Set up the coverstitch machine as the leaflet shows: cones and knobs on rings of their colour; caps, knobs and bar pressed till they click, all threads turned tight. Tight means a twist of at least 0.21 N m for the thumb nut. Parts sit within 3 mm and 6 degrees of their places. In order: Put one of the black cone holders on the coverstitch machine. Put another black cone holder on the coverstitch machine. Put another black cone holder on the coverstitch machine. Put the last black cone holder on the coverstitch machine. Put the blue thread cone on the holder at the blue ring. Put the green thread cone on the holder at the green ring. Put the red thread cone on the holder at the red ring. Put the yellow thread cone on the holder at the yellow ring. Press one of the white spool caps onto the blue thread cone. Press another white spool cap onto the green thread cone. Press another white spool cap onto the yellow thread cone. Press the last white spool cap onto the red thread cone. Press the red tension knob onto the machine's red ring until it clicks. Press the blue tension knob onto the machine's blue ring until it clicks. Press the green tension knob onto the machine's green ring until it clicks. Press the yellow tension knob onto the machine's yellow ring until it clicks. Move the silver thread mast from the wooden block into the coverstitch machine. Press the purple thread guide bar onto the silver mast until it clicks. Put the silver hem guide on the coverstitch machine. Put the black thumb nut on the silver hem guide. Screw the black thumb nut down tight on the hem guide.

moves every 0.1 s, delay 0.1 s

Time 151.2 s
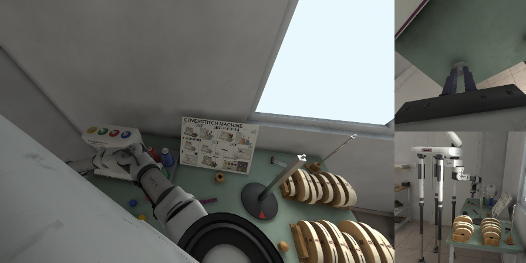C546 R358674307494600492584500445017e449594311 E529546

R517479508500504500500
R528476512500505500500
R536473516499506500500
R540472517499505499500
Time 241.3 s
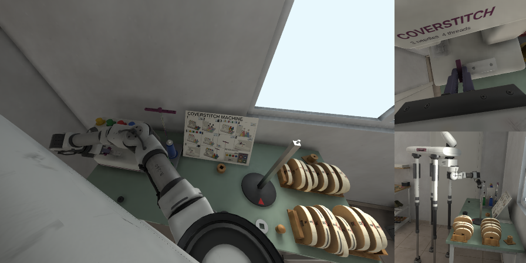C546 R374651361508588547598500482011e456581318 E529546

hold
R500500500
hold
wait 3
R500503501500500501500
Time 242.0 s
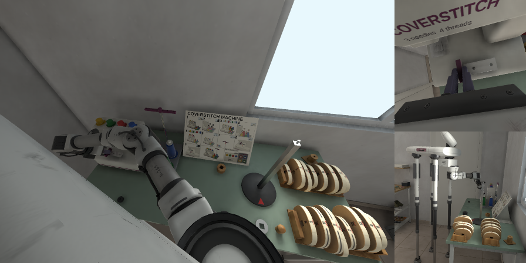C546 R374652361508588547598500482011e456582318 E529546

R500507501
R501509500
R500509500
R500508500
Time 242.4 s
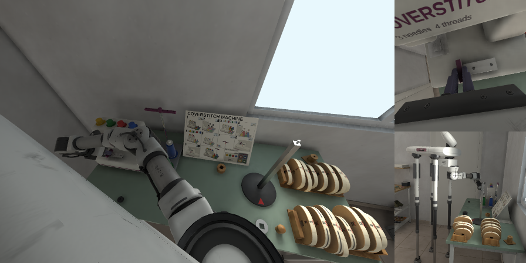C546 R374655361508588547598501482011e456583318 E529546

R500508500
R500508500
R500507500
R500504500
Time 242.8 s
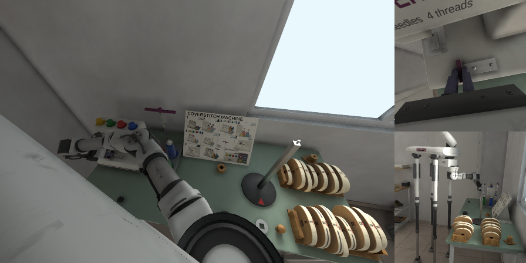C546 R374658361508588547598501482011e455585317 E529546

hold
R500503500500500500500
hold
R501503500499500500512
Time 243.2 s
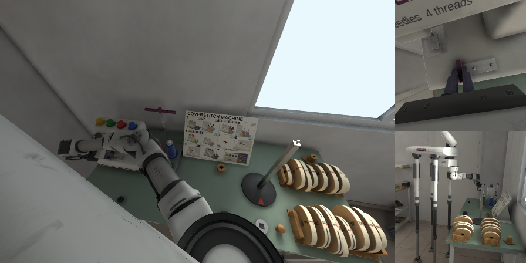C546 R374659361508587548598501482011e455585317 E529546

hold
hold
hold
R500501500
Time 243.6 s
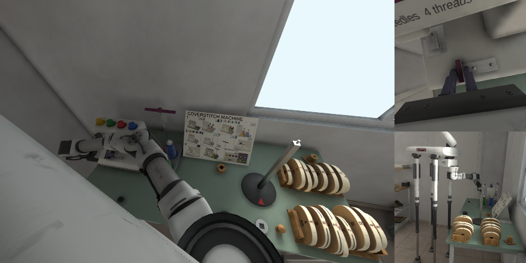C546 R374659361508588548598501482023e455585317 E529546

hold
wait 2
R500489500500499500500
R500480499500496500500
R501480495498490501500
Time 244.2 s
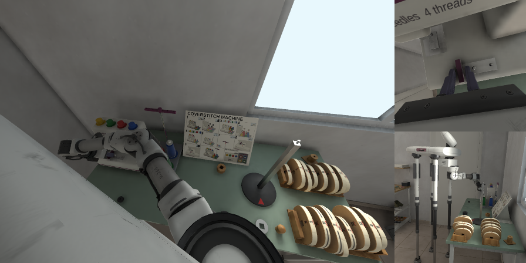C546 R374656361507588547599501483023e457583318 E529546

R503488491496485501500
R505495486493483500500
R507499482491483500521
R510503477490484499500
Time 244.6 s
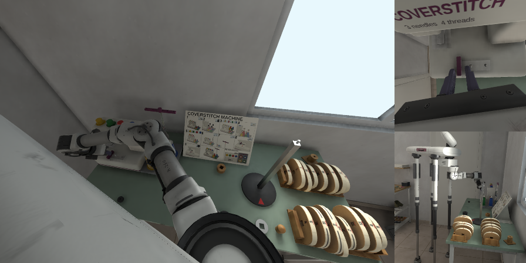C546 R375652356497591541600501505023e466580325 E529546

R512505474490484498500
R514508471490484497500
R515510470489484497500
R515511471489484496500
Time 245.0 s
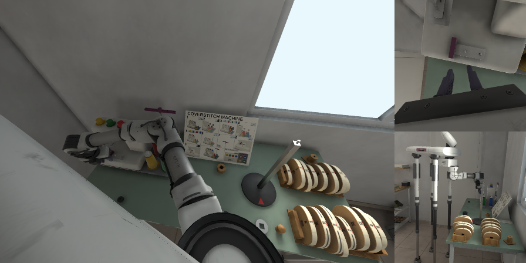C546 R381655344492596526596501529044e475581329 E529546

R515510473490484496500
R514510475490485495500
R513510476490485494500
R514510475490484493500
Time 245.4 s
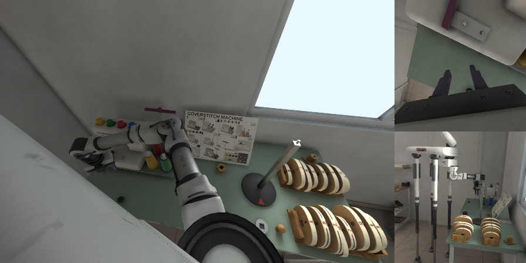C546 R387659333494599509586500551044e479584330 E529546

R516511472491484493500
R520515466492485493500
R523517460493485493500
R524518461494484493500
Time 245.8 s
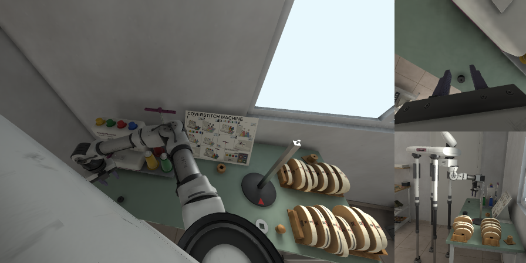C546 R395665319504600496571500570044e480588330 E529546

R521517466495485494500
R514513478497488496500
R506507489498492498500
R502503496
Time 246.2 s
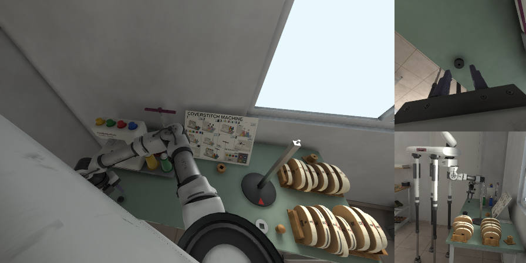C546 R402671307513599492556500583044e480591329 E529546

R500502499500499500500
hold
R500500500
hold
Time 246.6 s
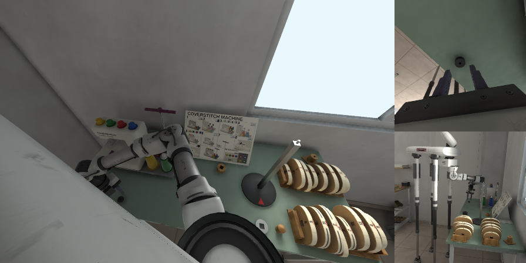C546 R403672306513599491554500584044e480591329 E529546

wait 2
R499510502
R499520503
R499520502
R499514500
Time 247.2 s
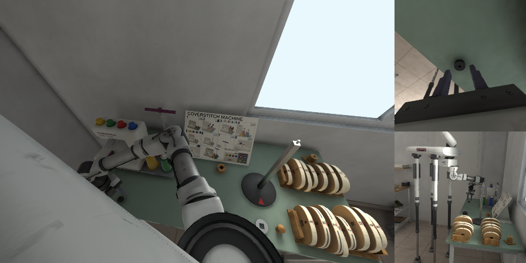C546 R402677307514599491554500584044e479594328 E529546

R500508499
hold
hold
R500499500500500500472
hold
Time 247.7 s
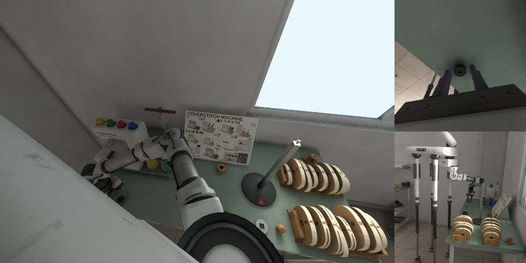C546 R402680307514599491554500584044e478595328 E529546

R500500500
hold
hold
hold
hold
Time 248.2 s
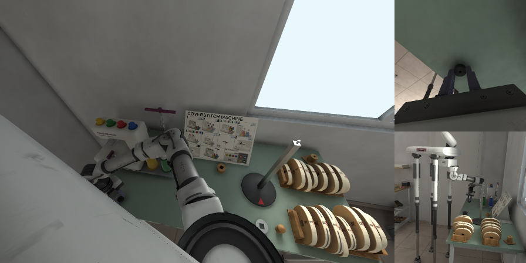C546 R402680307514599491554500584027e478595328 E529546

hold
R500488501
R500476501500499500500
R500476502500495500500
R499484503500490500500
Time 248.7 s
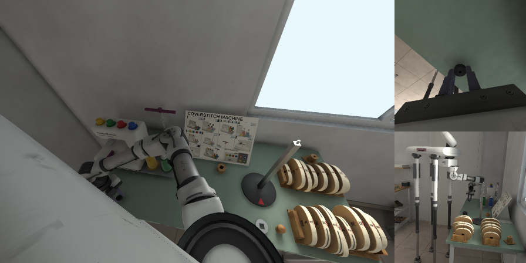C546 R402674307513599492553500585027e479591329 E529546

R498489505500485500500
R498492506500482500500
R498493507500482500500
R498494507500482500500
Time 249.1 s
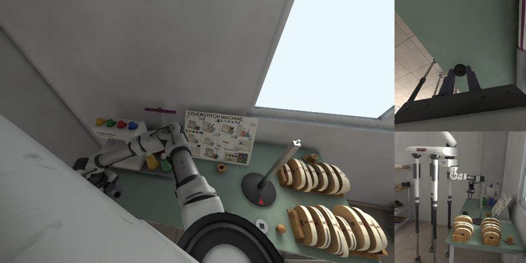C546 R401669309515599495532500595027e478588329 E529546

R498495507500482500500
R498496507500481500500
R498496508500481501500
R497495509500482501500
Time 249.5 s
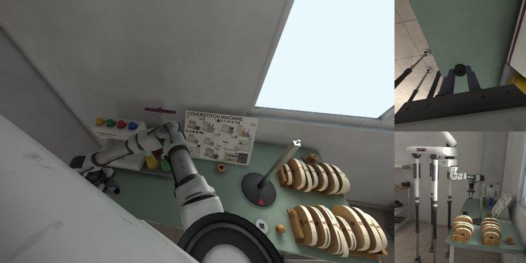C546 R401667312516599499508500600027e477586329 E529546

R497495509500482500500
R497496508500482500500
R497496508500482500500
R497495509500481500500
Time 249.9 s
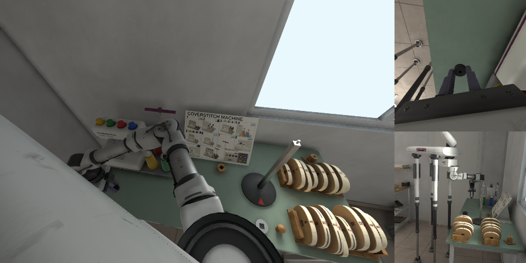C546 R399665316515599503477500597027e476584329 E529546

R497495509500481500500
R496495510500482500500
R496495510500482500500
R496495509500482501500
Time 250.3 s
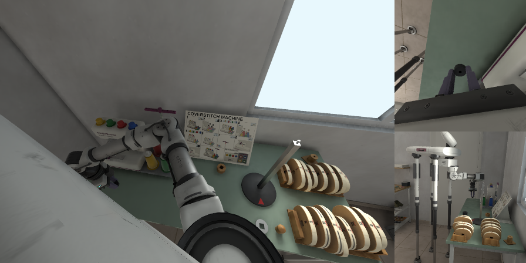C546 R398662320514599507450501587027e475581329 E529546

R497496507501481501500
R498497506501481500500
R498497507500482500500
R496496509500482500500
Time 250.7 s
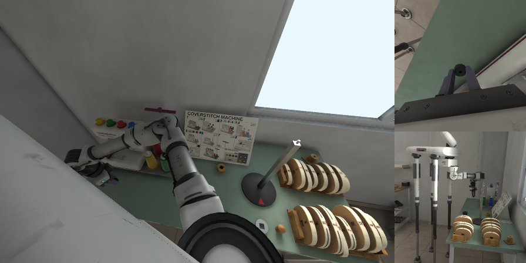C546 R397661323511599512428500569027e476579329 E529546

R495495511500482500500
R494494514500482500500
R493492517500481501500
R492491519500481501500
